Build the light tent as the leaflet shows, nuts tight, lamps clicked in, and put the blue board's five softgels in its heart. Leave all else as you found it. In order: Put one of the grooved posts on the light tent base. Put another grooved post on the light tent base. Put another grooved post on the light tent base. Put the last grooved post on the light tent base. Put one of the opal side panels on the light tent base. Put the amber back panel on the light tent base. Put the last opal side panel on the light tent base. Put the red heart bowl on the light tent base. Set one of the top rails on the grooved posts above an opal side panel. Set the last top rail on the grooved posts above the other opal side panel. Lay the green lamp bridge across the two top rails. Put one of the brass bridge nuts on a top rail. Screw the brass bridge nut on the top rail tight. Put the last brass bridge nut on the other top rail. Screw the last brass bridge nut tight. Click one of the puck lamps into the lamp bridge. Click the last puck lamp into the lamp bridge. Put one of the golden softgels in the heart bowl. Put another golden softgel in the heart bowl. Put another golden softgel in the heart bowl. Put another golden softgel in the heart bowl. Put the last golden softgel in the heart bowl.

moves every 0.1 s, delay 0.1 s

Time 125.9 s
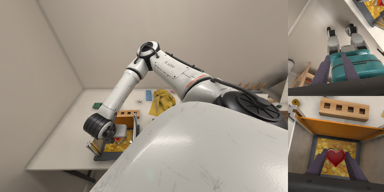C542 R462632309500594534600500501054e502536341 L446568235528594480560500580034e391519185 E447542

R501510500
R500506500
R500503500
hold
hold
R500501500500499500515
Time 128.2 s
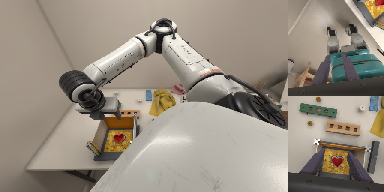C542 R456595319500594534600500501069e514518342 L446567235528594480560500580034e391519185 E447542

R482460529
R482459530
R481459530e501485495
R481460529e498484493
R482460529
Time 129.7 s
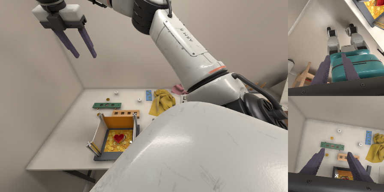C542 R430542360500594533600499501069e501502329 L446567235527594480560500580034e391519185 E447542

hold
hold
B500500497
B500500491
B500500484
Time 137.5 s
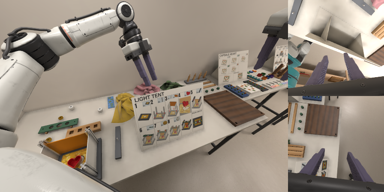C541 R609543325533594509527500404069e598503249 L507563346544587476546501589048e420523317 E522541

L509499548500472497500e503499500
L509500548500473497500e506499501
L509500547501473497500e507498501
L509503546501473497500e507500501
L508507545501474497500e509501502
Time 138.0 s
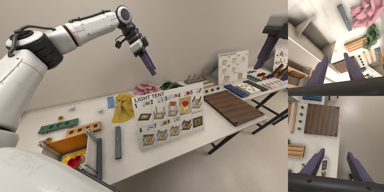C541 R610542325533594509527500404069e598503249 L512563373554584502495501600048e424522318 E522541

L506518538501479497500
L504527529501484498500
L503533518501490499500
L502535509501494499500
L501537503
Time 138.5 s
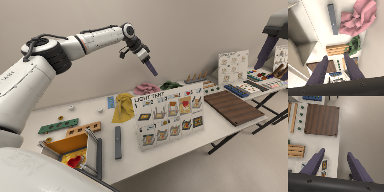C541 R610542325533594509527500404069e598503249 L514578387554582517468501595048e426529320 E522541

L500537501e495514500
L500537500e498513501
L500536500
L500536500
L500536500
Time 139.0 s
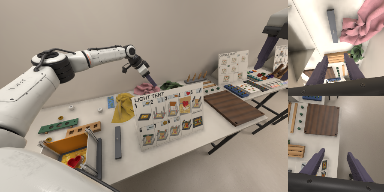C541 R610542325533594509527500404069e598503249 L514599387554582518468501595048e426538320 E522541

L500536500
L500536500
L500537500e505514500
L500536500
L500533500
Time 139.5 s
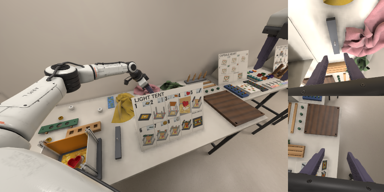C541 R609543325533594509527500404069e598503249 L514619387554582518468501595048e428547320 E522541

L500529500
L500516500
L500505500501500500500
hold
hold
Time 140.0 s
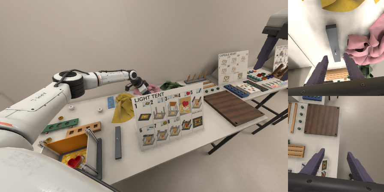C541 R610543325533594509527500404069e598503249 L514627387554582519468500595048e429552320 E522541

L499510499
L498520499
L499525499
L500524500
L500520500
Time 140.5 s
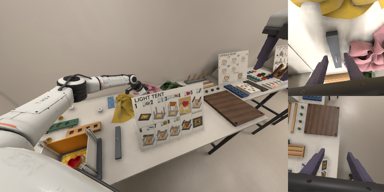C541 R610543325533594509527500404069e598503249 L513638386554582518468500595048e431558319 E522541

L500514500
L500507500
hold
L500500500
L500500500500500500460
L500500500500500500460
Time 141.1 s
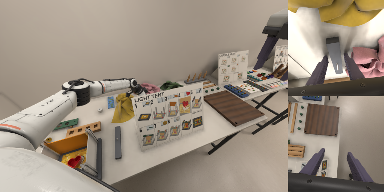C541 R610543325533594509527500404069e598503249 L513641386554582518468500595048e433560318 E522541

L500500500500500500460
hold
hold
L500500500500500500470
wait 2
L500488500
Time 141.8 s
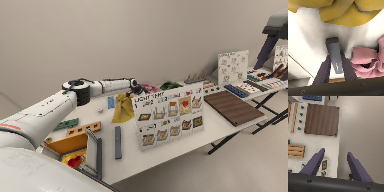C541 R610543325533594509527500404069e598503249 L513641386554582518468500595029e433560318 E522541

L500475500e492482504
L500461501e490474505
L500453500
L499448500
L500448500
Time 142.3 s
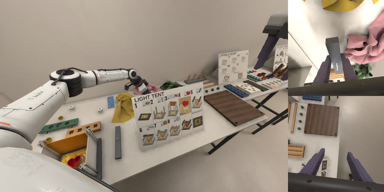C541 R610542325533594509527500404069e597503249 L513619387554582519468500595029e427547320 E522541

L500458499
L500470500e498484501
L501485500e499489500
L501495500
hold
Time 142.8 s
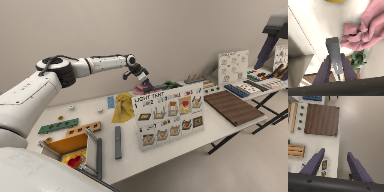C541 R610542325533594509527500404069e597503249 L513606386554582518468500595029e425540320 E522541

hold
hold
B500500506
B501500517
B502500530
R498500501 L498500501 B503500541
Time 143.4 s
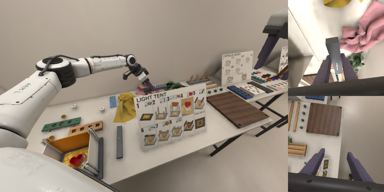C541 R610542325533594509527500404069e597503249 L513605387554582519468500595029e425540320 E522541

L498500500 B504500550
R499500501 B504500559
L499500500 B504500566
B505501571
B505501574
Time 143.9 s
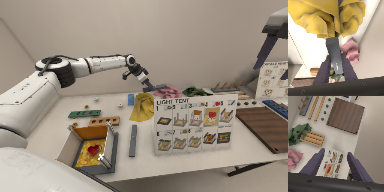C541 R609542326533594509527500404069e597503249 L513606387554582519468500595029e425540320 E522541

R499500501 B505500575
B505500575
B505500572
B504500567
B504500561
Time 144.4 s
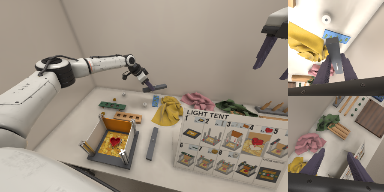C541 R609542326533594508527499404069e597503249 L513606386554582518468500595029e425540320 E522541

R501499499 B504501553
R501500499 B503501543
R501500499 L501500500 B502500532
B501500520
L502499499 B500500508
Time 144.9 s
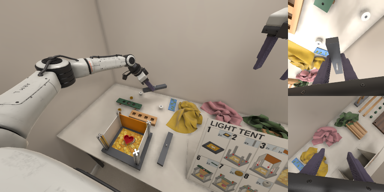C541 R609542326533594509527499404069e597502249 L513606387555582518468500595029e425540320 E522541

R502500499
R501500499
L501499500
hold
hold
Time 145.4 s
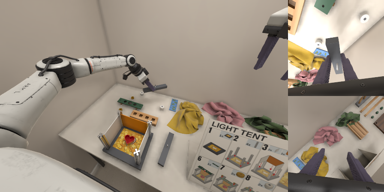C541 R609542325533594509527500404069e598503249 L513606386554582518468500595029e425540320 E522541

hold
L497484495500504500500
L493469489500510500500
L487470481500518500500
L483481473500524500500
L480491470500527500500
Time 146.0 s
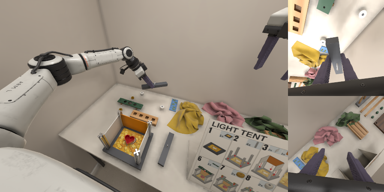C541 R609542325533594509527500404069e597503249 L509595380557582508488499599029e420538319 E522541

L479497468499527500500e491502498
L479500466499527500500e493500498
L479500463500528500500
L478501460500528500500
L478500457499527500500
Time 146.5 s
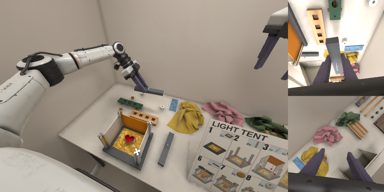C541 R610542325533594509527500404069e597502249 L496593359552582476543499590029e414538317 E522541

L478501453499527500500e488500496
L478500451499528500500e487499495
L477500451499528500500e488500495
L476500452499528501500e489500495
L476501458499527501500e492500496
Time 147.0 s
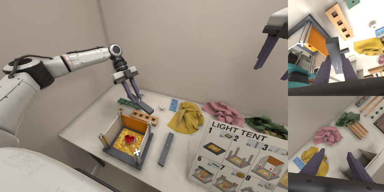C541 R609542325533594509527500404069e598503249 L485594336535582455580499561029e407539314 E522541

L476500465499527500500e496500498
L475500472499528500500
L475500480500528500500
L475500487500527501500
L474501493500527501500e507496503
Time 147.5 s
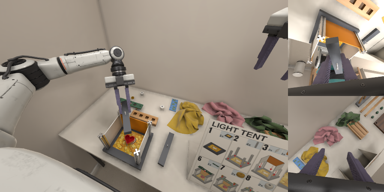C541 R609542325533594509527500404069e597503249 L472593320508582444599499512029e406539314 E522541

L475502497499527500500e507492503
L476504500499526500500e508487503
L479510500500522501500e506489502
L484514500501516500500e503493501
L492509500500509500500
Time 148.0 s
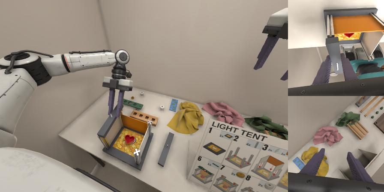C541 R610542325533594509527500404069e597502249 L459597319480582446594500466029e409534315 E522541

hold
hold
L500500500
L500501500
L500504501
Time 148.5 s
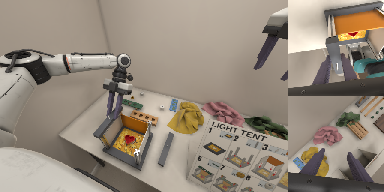C541 R609542325533594509527500404069e598503249 L458599319478582447592500461029e409534315 E522541

L501507501
L501508501
L500508500
L500509500
L500510500
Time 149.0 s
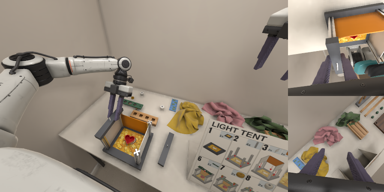C541 R609542325533594509527500404069e598503249 L458603319478582447592500462029e410536316 E522541

L500506500
hold
hold
L500503500500500500515
hold
hold
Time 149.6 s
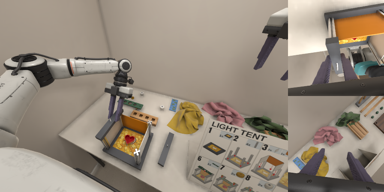C541 R609542325533594509527500404069e598503249 L458605319478582447592500462044e410537316 E522541

L500501500
hold
hold
L500489500
L500478500e499488499
L500473500e499482498
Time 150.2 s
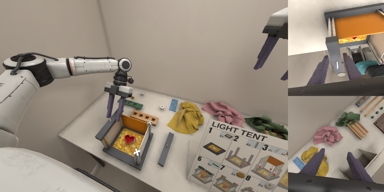C541 R609542325533594509527500404069e598503249 L458600319478582447592500462044e410535315 E522541

L502473499501500500507e501479498
L514478496503500498500e505483500
L529485492506501497500
L540493488509502496500
L547498487511502495500
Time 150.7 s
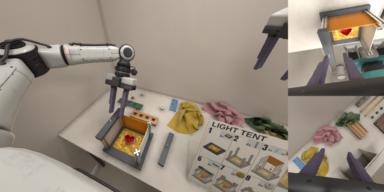C541 R609542325533594509527500404069e598503249 L469590316481587455592500460051e414527316 E522541

L549500487511502495500e524489505
L549501486511502495500e528489505
L550502486511502494500e530490504
L550502486511502494500e532490503
L550501486511502494500e534492502
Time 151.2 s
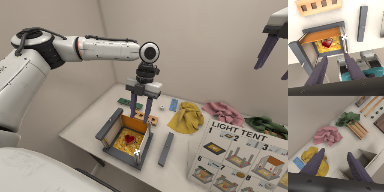C541 R609542325533594509527500404069e597502249 L497591308487596476590501456051e430521319 E522541

L550501486511502493500e535492500
L549504486511502493500e537493498
L547508487510502494500e538494496
L540516490508502495500e533499496
L530524493507501495500
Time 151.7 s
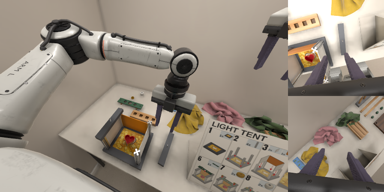C541 R609542325533594509527500404069e597503249 L522595301497600495588501452051e451518317 E522541

L519531496
L510534497502501498500
L505535499
L501535500501500499500e505515502
L499535500e504516502
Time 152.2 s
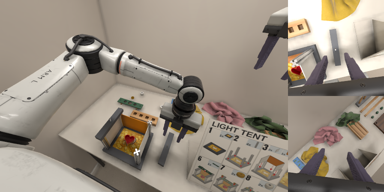C541 R609542325533594509527500404069e597502249 L528613299500600500588500452051e458526318 E522541

L500535500e506517501
L500532500
L500527500
L500516500
hold
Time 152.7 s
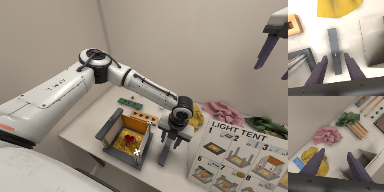C541 R609542325533594509527500404069e597502249 L528628299500600500588500452051e461534318 E522541

hold
hold
L499510501
L499520501
L499525501
L500524500
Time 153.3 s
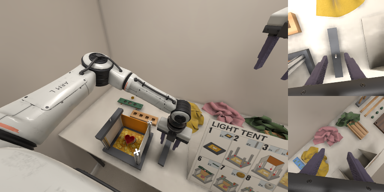C541 R609542325533594509527500404069e597502249 L528634300500600500588500452051e461539318 E522541

L500520500
L500514500e503504499
L500507500e503501499
hold
hold
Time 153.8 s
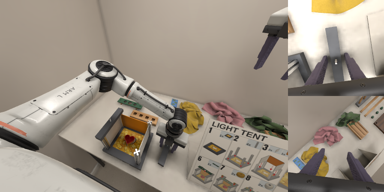C541 R609542325533594509527500404069e597503249 L528642299500600500588500452051e463542318 E522541

L500500500500500500460
L500500500500500500460
L500500500500500500460
L500500500500500500460
L500500500500500500470
hold
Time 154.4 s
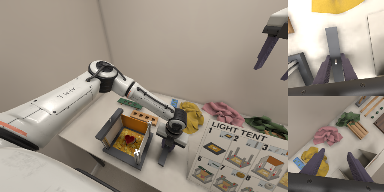C541 R609542325533594509527500404069e598503249 L528642299500600500588500452029e463542318 E522541

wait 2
L500488500
L500474500
L500462500
L500454500
L500449500e493470499
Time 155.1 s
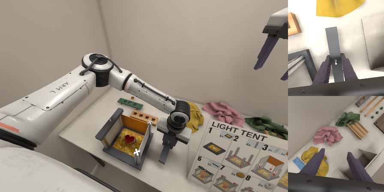C541 R609542325533594509527500404069e598503249 L528627300501600500588500452029e460534319 E522541

L498447500e492469498
L494447499e487471498
L486451499499498501500e481473498
L472462499499496501500
L459474499500496500500
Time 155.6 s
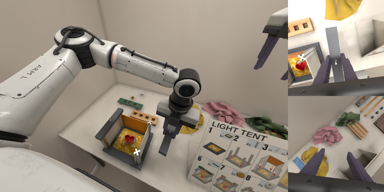C541 R609542325533594509527500404069e597502249 L521600299500600500589500454029e449518318 E522541

L451487499500495500500
L449499498500494501500e453496498
L459508499500495501500
L472512499499497501500
L485509499
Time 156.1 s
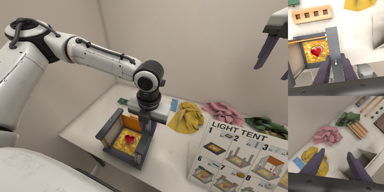C541 R609542325533594509527500404069e598503249 L498599298501600500592499462029e426518317 E522541

hold
hold
hold
L500504500
L499508500
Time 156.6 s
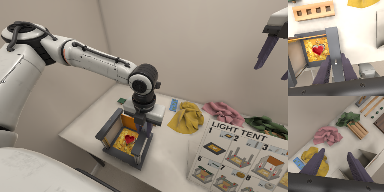C541 R609542325533594509527500404069e597503249 L497601298500600500593500462029e426519317 E522541

L499508499
L500507500
L500509500
L500510500
L500506500
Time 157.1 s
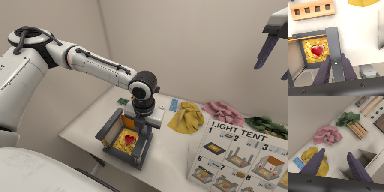C541 R609542325533594509527500404069e597502249 L497606298500600500593500462029e426521318 E522541

hold
hold
L499503499500500500515
hold
hold
hold
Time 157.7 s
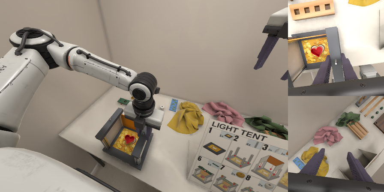C541 R609542325533594509527500404069e597503249 L497606298500600500593500462042e426521318 E522541

hold
hold
hold
hold
L500488501
L500476501
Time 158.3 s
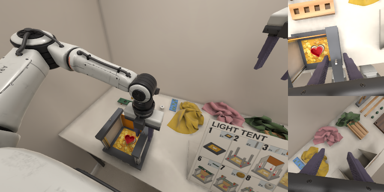C541 R609542325533594509527500404069e597502249 L497605298500600500593500462044e426521318 E522541

L500471500e497485495
L500470500e497483494
L499464505500497500500e493483493
L496461512500493500522e490485492
L491477527500486500500e485494494
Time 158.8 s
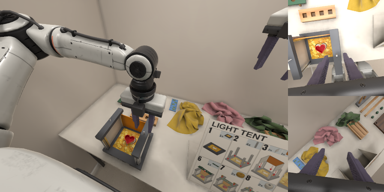C541 R609542325533594509527500404069e597503249 L496586301501600500594499467044e422512314 E522541

L487498540500479500500e483503496
L485514546500476501500
L485523546500476501500
L485528545500476500500
L486529545501476500500
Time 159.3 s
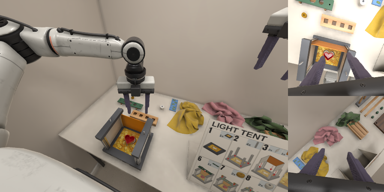C541 R609542325533594509527500404069e597503249 L488593324500600499600500510066e414518314 E522541

L485528545501476500500
L486528544501477500500e499512503
L486528544501477500500e501511503
L486528545501477500500e504513504
L486528545501476500500e508513505
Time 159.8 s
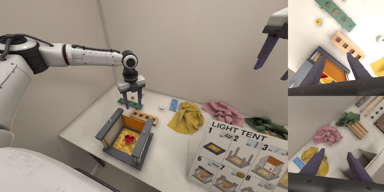C541 R609542325533594509527500404069e598503249 L480608349500600499585500553066e414526316 E522541

L486528544501476500500
L486528544501477500500
L487528545501477500500
L488528543501478500500
L489529538501480500500
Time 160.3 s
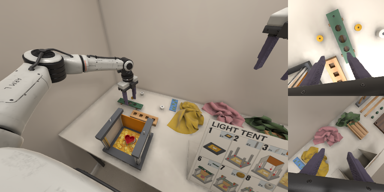C541 R609542325533594509527500404069e598503249 L472624373500600499554501584066e424536320 E522541

L492529529502485500500
L496525519502490500500
L499515509501495500500
hold
hold
